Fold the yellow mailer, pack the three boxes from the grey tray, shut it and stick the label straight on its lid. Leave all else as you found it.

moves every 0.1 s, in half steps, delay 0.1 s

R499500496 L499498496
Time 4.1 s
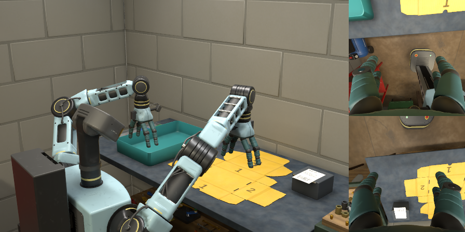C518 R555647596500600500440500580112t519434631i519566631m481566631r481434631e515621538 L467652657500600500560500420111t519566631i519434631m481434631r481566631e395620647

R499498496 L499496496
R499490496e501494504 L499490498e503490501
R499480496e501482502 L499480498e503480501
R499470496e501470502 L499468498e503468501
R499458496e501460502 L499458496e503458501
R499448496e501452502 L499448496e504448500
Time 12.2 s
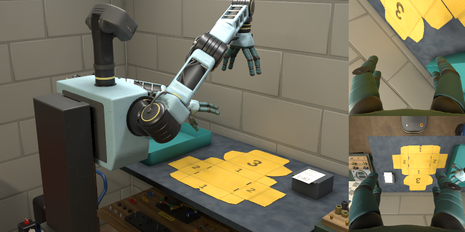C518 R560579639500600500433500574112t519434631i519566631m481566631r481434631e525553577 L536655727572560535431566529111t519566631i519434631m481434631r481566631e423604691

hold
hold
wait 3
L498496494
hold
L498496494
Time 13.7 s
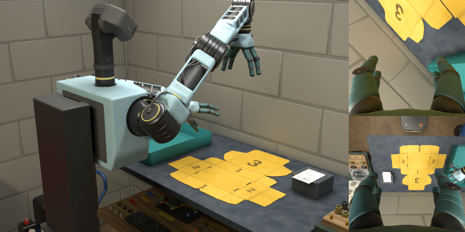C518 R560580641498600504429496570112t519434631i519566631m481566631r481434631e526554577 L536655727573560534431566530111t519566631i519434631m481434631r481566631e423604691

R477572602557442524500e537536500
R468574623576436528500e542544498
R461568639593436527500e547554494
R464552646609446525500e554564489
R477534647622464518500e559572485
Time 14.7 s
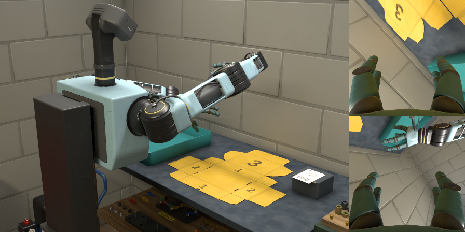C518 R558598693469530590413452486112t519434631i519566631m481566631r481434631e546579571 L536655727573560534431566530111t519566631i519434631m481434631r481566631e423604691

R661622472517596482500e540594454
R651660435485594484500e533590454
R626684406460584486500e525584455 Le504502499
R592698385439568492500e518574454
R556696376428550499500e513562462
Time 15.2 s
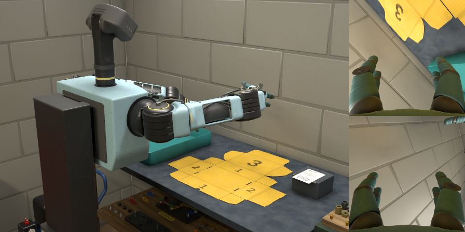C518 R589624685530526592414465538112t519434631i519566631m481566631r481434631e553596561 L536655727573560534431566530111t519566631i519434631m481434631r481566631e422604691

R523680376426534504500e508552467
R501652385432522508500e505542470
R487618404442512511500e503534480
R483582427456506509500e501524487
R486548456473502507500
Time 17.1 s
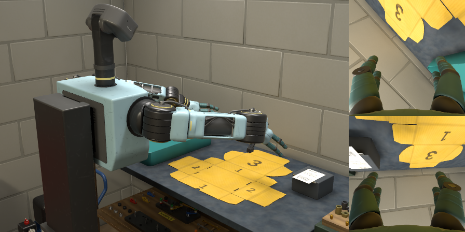C518 R593661658544569558426491567112t519434631i519566631m481566631r481434631e554605553 L536655727573560534431566530111t519566631i519434631m481434631r481566631e423605691

R501580502t500512500 L501604504t500488500i500512500m500512500r500488500
R501588502t500503501i500495501m500495501r500505501 L501614504500502500500t500497501i500506502m500506502r500494502
R501590502t500512502i500480502m500480502r500520502 L501614502t500488502i500520502m500520502r500480502
R500588500t500503500i500495501m500495501r500505501 L501608502t500497501i500505501m500505501r500495501
R498584501t500514500i500480501m500480501r500520501 L497592499t500486500i500519500m500519500r500481500
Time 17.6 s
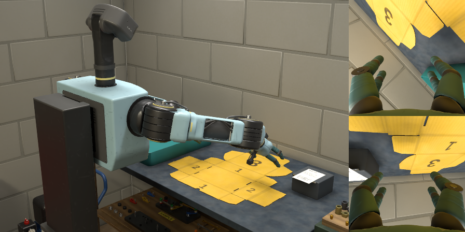C518 R594677660544569558426491567085t519448633i519549633m481549633r481451633e551614558 L537676728573560533432566530084t519551633i519451633m481451633r481549633e429616687

R497582499t500496498i500507498m500507498r500493498 L497574497t500504498i500493498m500493498r500507498
R497574497 L493558494t500496499i500507499m500507499r500493499
R496564495499502498500t500493499r500489498 L489546489t500507499i500489498m500489498r500511498
R491552493 L481530480
R486540486i500502499m500502499 L472516468
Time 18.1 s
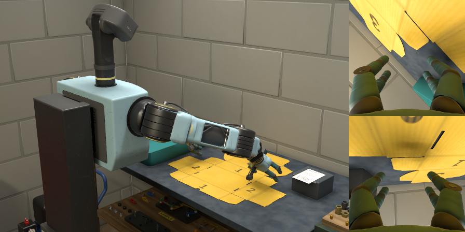C518 R594693660544569557426492567088t519447631i519552632m481552632r481448632e546622563 L536690728573560533432566530079t519549632i519454632m481454632r481546632e432623683

R476526477500500500500 L461506457
R469512465 L454502450t501504499
R460504456e518500449 L450502447500498500500t501506499
R455502447 L450500445t501508499
R452500444500498500500 L452500444t501508498
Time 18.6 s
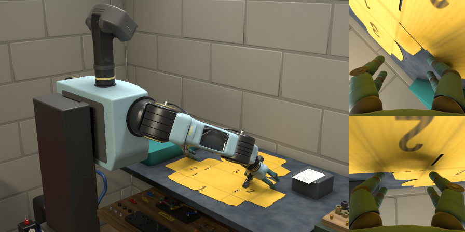C518 R588697654545569557426492567090t518447631i519553631m481553631r481447631e548624555 L529691719572560534431566530085t518548632i519447631m481447631r481553631e418628684

R451500442 L452502444t501509498e444510499
R451500442 L452502444
R451500442 L450502445t501508498
R451500442501498502500t501500500 L449504443500498500500t502508498
R451500442 L449502443
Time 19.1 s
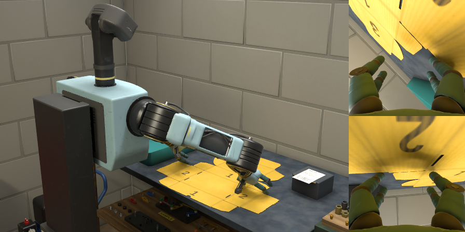C518 R579697643544569558426492566090t518447631i519553631m481553631r481447631e550624542 L519690708572560535431566530088t518552631i519447631m481447631r481553631e407630684

R451500442 L451504442t502508499
R451500442 L452504444497498499500
R451500442 L452504444
R451500442 L452504444t501508499
R452500446 L454504450
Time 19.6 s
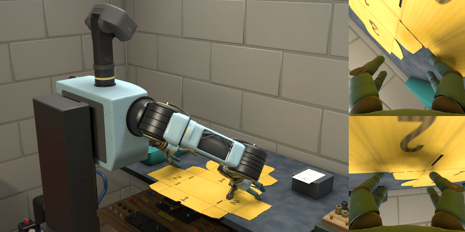C518 R569697631544569558425492566090t519447631i519553631m481553631r481447631e550624530 L510690698572560536431566530089t519552631i519447631m481447631r481553631e397631682

R456502451500498500500 L460506454
R464502459 L465506460498498501500
R471500464t501500499e498492475 L469506465t502508498
R473500470 L472506468
R475500471 L475504469
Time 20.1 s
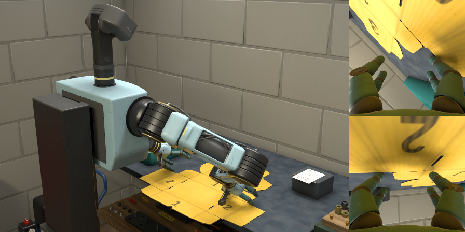C518 R561697622543569558424492565090t519447631i519553631m481553631r481447631e549624523 L502690689572560536431566529089t518553631i519447631m481447631r481553631e392631680

R481500480t500499500 L480504478
R491498489 L488502486
R499482498 L497488497e501488508
R507464506 L504468505
R511448511 L508452510
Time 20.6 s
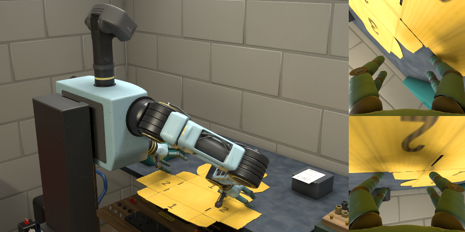C518 R559696620543569558425492565091t519446631i519553631m481553631r481447631e549622521 L500689687572560536430566529093t520557630i519447631m481447631r481553631e390630681

R510444513t500501501 L511444511t499498500
R507458508 L507458506t499494501
R504474505 Lt499493501
hold
R500496500 L500496500t499498501
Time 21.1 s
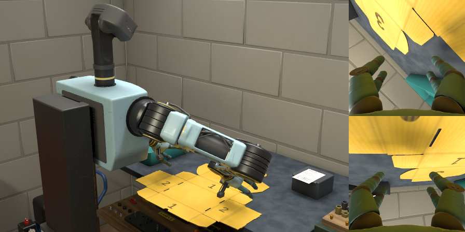C518 R561688622543569558425492565090t519447631i519553631m481553631r481447631e550619521 L502682688571560536430566528091t519554630i519447631m481447631r481553631e391626683

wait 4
L498500501
hold
hold
L500498500
hold
hold
hold
R487500494491486499500 L490504506493514505500t500489500i500512500m500512500r500489500
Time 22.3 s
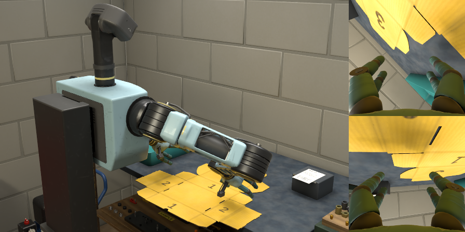C518 R561688622543569558425492565090t519447631i519553631m481553631r481447631e550619520 L502681689572560536430566528090t518553631i519447631m481447631r481553631e391626683

R475500491482472499500 L480510515487526512500
R467500487478462498500 L472512522483536516500t500489500i500511500m500511500r500489500
R462502487475458497500 L472512522481540516500t500499500i500503500m500503500r500497500
R462502487473458498500 L478510520480542515500t500489499i500517499m500517499r500482499
R462502487473456496500 L487506516480542515500t500497500i500505500m500505500r500496500
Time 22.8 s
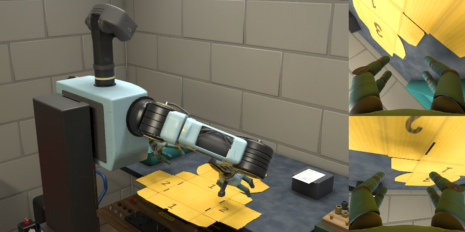C518 R556688620532575557413500549090t519447632i519553631m481553631r481447631e552615520 L498684691571569515431563536068t518542631i519458631m481458631r481542631e389617686

R463502489473456498500 L496502512480540515500t500486498i500521497m500521497r500479497
R464502491473456498500 L506500504479540517500t500501500i500496500m500496500r500504500
R463504493473458498500e513474527 L515498494479542517500
R462504496473458496500 L522496485478544515500
R463504500473458496500 L528494478478544515500
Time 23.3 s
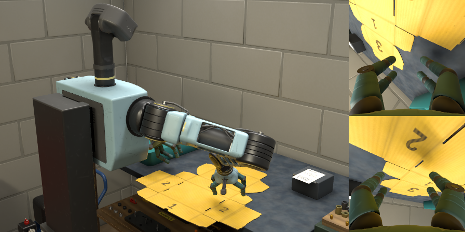C518 R548689618518585549402509519090t519447632i519553631m481553631r481447631e554610524 L498686693562577486435560547054t518536631i519466631m481466631r481535631e396612690

R462506502473456498500 L533498474478544515500
R463506504473456498500 L535510475480542515500
R462506507473456498500 L533526476482538514500
R463506509473456496500 L527542481487526510500
R461506511473456496500 L516554485
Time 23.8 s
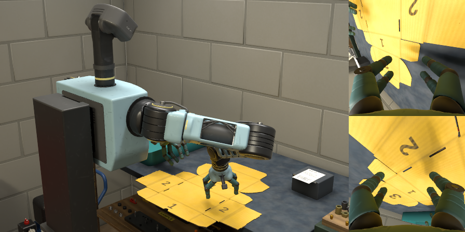C518 R540691619506594535402512484090t519447632i519553631m481553631r481447631e556607533 L505689688545579458444562556059t518538631i519462631m481462631r481538631e412618689

R460506512473458496500 L507542491
R458506513473458498500 L502524495
R460506512473458498500
R460508514473456498500
R462508513473456496500
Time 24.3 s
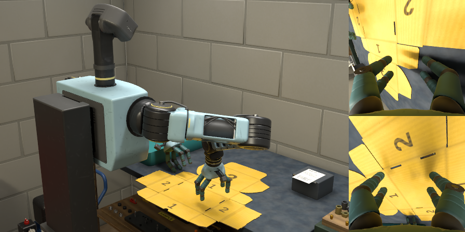C518 R532693621500599517412508453090t519447632i519553631m481553631r481447631e555606546 L506695687543579456445562556059t518538631i519462631m481462631r481538631e416621688

R462510513473458496500
R464518512477462496500e480504573
R470530510480466497500e479510565
R479540506e481516549
R487542501495488498500
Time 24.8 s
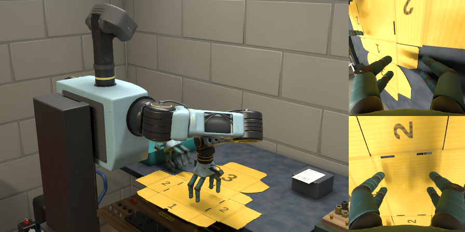C518 R525697624500600501427500432090t519447632i519553631m481553631r481447631e552607560 L506695687543579456445562556059t518538631i519462631m481462631r481538631e416621688

R494528496506496489500
R495512493519498477500
R494500490527500470500
R492498490528500469500 L500498496
R494500491523500476500 L511498485
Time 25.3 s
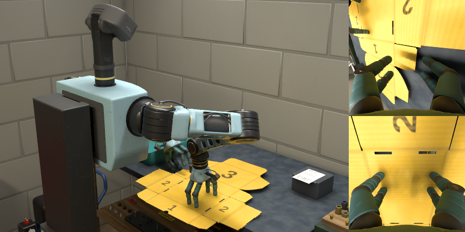C518 R524700623511599510429515431090t519447631i519553631m481553631r481447631e552608560 L506695687543579456445562556059t518538631i519462631m481462631r481538631e416621688

L524500473
Rt499500500m500501501 L533500463e526498496
R501506497500500500500t499500499 L535494458
R504508500491500510500i500500501 L530474462
R505512502482500520500 L526454464
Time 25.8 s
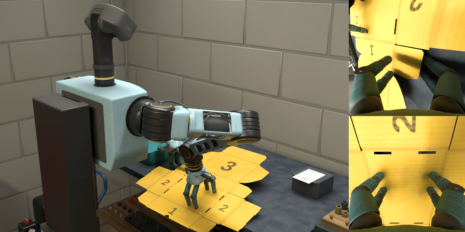C518 R524699623517597515430523432090t518447631i519553631m481552631r481447631e552607560 L512694680543579456445562556059t518538631i519462631m481462631r481538631e419621687

R508514503474500528500 L530446462
R508514503473500530500r500501500 L538448455
R505512502481500523500t500500501m500502500 L547462446
L552474442
Ri500500499 L554490441e551498488
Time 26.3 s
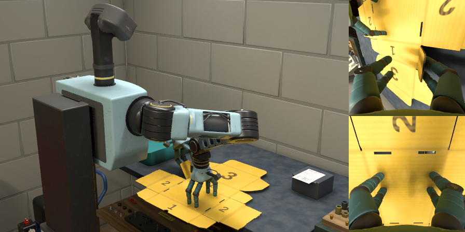C518 R525701624501600501429501430091t518447631i519553631m481553631r481447631e551608562 L518686673543579456445562556060t518539631i519462631m481462631r481539631e424618687

L554504441
Rt501500500 L549522446
L543536452r500498500
L534542461
L523540471
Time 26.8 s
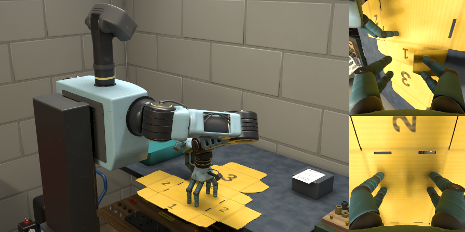C518 R525701624500600500429500430090t519447631i519553631m481553631r481447631e551608562 L529689663543579456445562556059t518538631i519462631m481462631r481539631e434621683

L512528482
hold
Rt500501500
hold
Lt500501500
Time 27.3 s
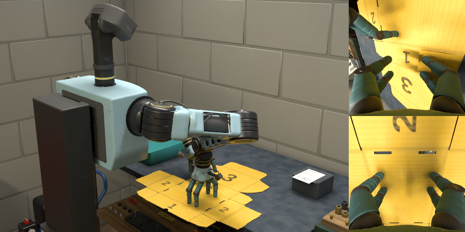C518 R525701624500600500429500430090t519447631i519553631m481553631r481447631e551608562 L531693660543579456445561556058t518537631i519462631m481462631r481537631e436622682

Rm500501499 Lr500501500
hold
Rr500499500
hold
Ri500500501 Lt500502501r500502500
Rm500501500 L498482501t501504501i500498500m500498500r500504500
L493446505t501505501r500505500
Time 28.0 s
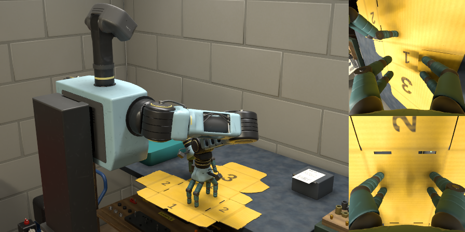C518 R525701624500600500429500430090t519447631i519553631m481553631r481447631e551608562 L531692660543579456445561556061t519539632i519462631m481462631r481539631e436622682

L481410516i500498500m500498500r500503500e468452532
Rt500501500m500500501 L460390529r500501500
L431404526t500500499
L401438510t499498499
Rm500499500 L377474489
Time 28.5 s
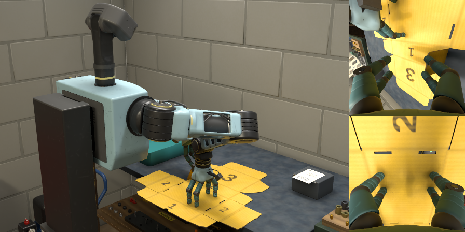C518 R525701624500600500429500430090t519447631i519553631m481554631r481447631e551608562 L522675664544579456445562556064t519541631i519461631m481461631r481541631e424613689

L363504471
L359520460e380486507
L358530454e385486499
L358532452
L358534452
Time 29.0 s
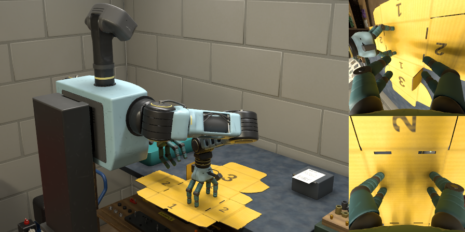C518 R525701624500600500429500430090t519447631i519553631m481553631r481447631e551608562 L494679657544579457445562556063t518540631i519461631m481461631r481541631e399610691

L358532452
Rt500501501 L358532452
Rr500500501 L372544455
L397564460
L433584467
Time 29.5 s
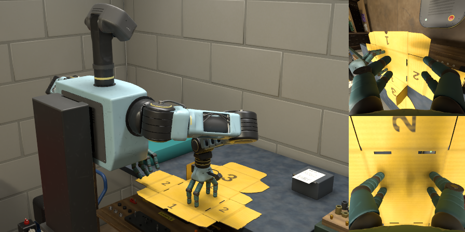C518 R525701624500600500429500430090t519447631i519553631m481553631r481446631e551609562 L468687649544579456445562556063t518540631i519461631m481461631r481541631e378607685

L470598473
Rt499500500i500499500m500498500 L504588468
Rt500504500i500493501m500493501r500506501 L533560454e564546515
Rt500507500i500488501m500488501r500511501 L543514450
L537466459
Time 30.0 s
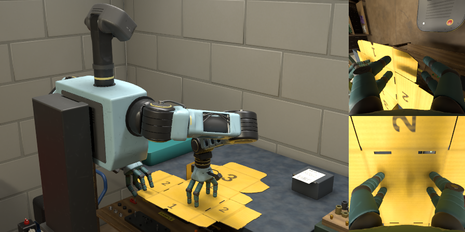C518 R525701624500600500429500430086t518449631i519552631m481551631r481447632e551609562 L468702641543578455445562556063t518540631i519461631m481461631r481541631e386614686

Rt500504500i500492501m500493501r500509500 L527432470
Rt500500501i500497500m500498500r500505500 L522416474
Rt500498500i500499500m500501500r500502500 L528418469r500499500
Rt500497500i500501500m500502500r500499500 L541432458
Ri500502500m500503500 L553454444
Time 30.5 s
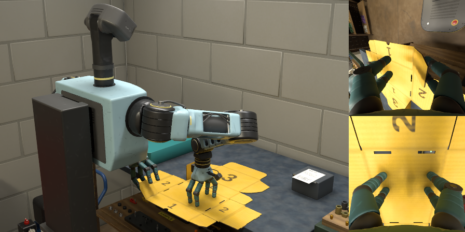C518 R525700624500600500429500430081t519451632i519548631m481547631r481452632e551609562 L475686634543579456445562556064t518541631i519461631m481461631r481541631e387612687

Rt500497500m500504500r500497500 L560478435
Ri500502500 L563502431r500498500
Rt500498500i500503500m500504500r500496500 L560524435500500500500
L552538442t501499501
L540544456e562542488
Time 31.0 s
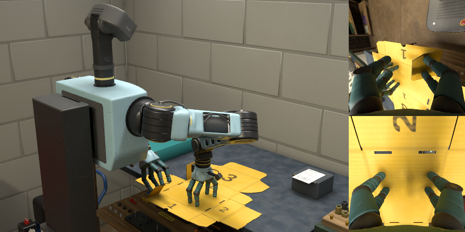C518 R525700624500600500429500430085t519448632i519549632m481549632r481452632e551608562 L487689622542579456445561557063t519540631i519461631m481461631r481540631e403621688

L525540471
L513526484
Rm500502500 Lt499500499r500501500
Rr500496500 Lr500501500
hold
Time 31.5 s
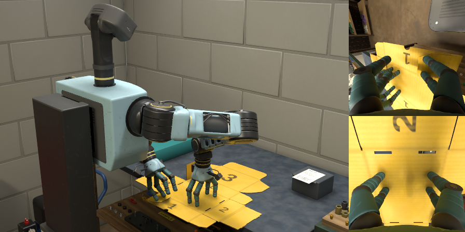C518 R525700624500600500429500430085t519448632i519549632m481551632r481452632e551608562 L489693620543579456445561557063t519540631i519461631m481461631r481539631e408625686

hold
R501492493500514506500i500503500m500501500 L497464503500502500500t500512500i500488500m500488500r500515500
R504476490499528513500t500498500i500505500m500502500r500496500 L494430511502508499500t500513500i500486500m500486500r500519500
R506460487499540520500t500497499i500505499m500503499r500496499 L498418522508520499500i500488500m500488500r500520499
R505452485500544522500m500503499r500496499 L502430532515532500500r500514498
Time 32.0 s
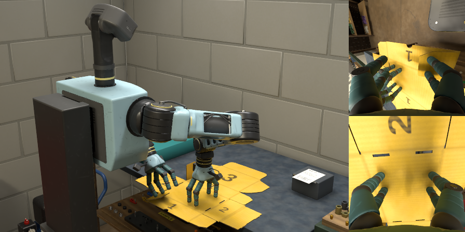C518 R525698623494600500421496439090t519447632i519553632m481552632r481448632e552608559 L489685621541580456447561560086t518551631i519449631m481449631r481554631e407620688

R505454481500546522500e516482455 L506448536520540501500r500507499
R506458478500544522500t500499500i500501500 L509460539522544500500r500497501
R507464474500544522500m500501500 L512466540522546500500r500494501
R507468469500544522500 L514470540522548500500r500493501
R507472463500544522500 L514472540522548500500
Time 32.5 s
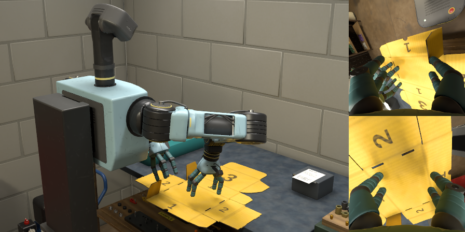C518 R526689619480598504408483466094t519445631i519555631m481555631r481445631e555605548 L491677630528586457468550580089t518553631i519447631m481447631r481556631e411612691

R506476457500544522500 L513474538523548499500
R507480452500544522500 L514480535523546499500
R506482450500544522500 L515486531523546499500
R506484450500544522500 L519496527523546499500e548484496
R506484450501544523500 L520506522523546499500e553484493
